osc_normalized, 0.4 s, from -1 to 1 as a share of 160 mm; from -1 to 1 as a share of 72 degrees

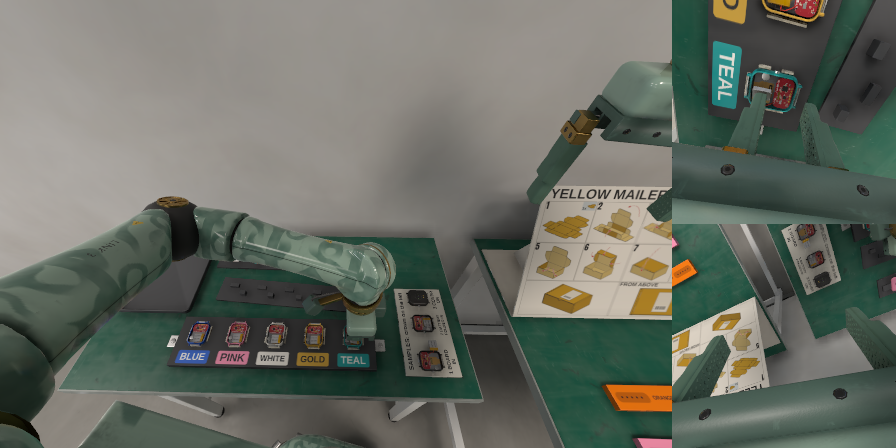R 410 -212 399, 0 0 -100, 0 100 0, 110. L 360 21 45, 0 -1 -100, 98 21 0, 34. Base. Camera 147 17 585, 66 15 -74, 22 -98 0

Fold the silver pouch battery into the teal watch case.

[0.000, 0.000, 0.000, 0.000, 0.000, 0.000, -1.00, -0.004, 0.022, -0.049, 0.000, 0.000, 0.000, 0.39, 0.000, 0.000, 0.000]
